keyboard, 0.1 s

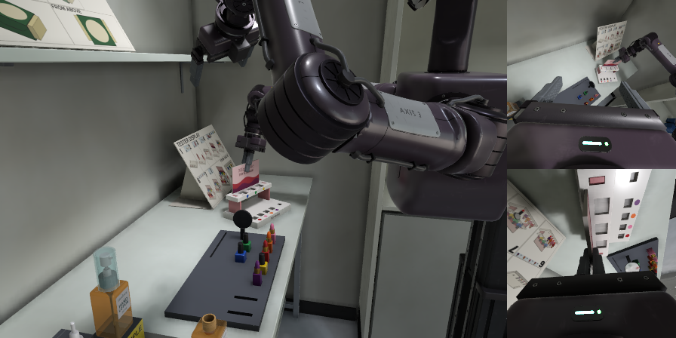R -32 389 1297, -21 94 -27, 79 0 -62, 4. L -71 15 774, -27 62 74, 78 -31 55, 110. Base. Camera 559, 0 29 96, 100 0 0

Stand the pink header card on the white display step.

R> z25
